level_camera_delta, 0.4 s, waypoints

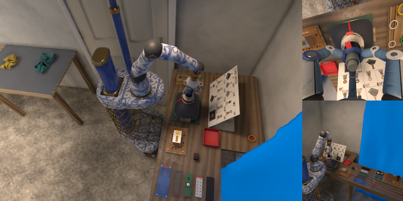R 184 1116 779, -10 99 4, 80 6 60, 45, tips 0 -31 132, 26 15 133, -26 15 133. Base. Camera 1366, -7 84 53, 100 8 0

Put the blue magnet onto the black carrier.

R498503501500500500485t500505498i493495497m508496496 B500500500
